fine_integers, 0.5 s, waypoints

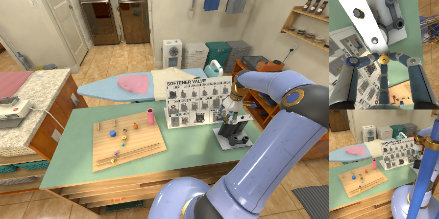R 473 -256 162, 0 0 -100, -60 80 0, 25, tips 0 -22 146, 19 11 147, -15 8 146. Base. Camera 20 140 750, 69 -9 -72, -13 -99 0
47349,-25554,16167,9883,-29782,1,2486,0,-2217,14632,1930,1081,14664,-1476,841,14626,0,0,0

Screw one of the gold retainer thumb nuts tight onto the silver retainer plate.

47353,-25626,16094,7116,-30561,-12,490,0,-992,14097,221,95,13784,197,-98,13752,2,-1,-1
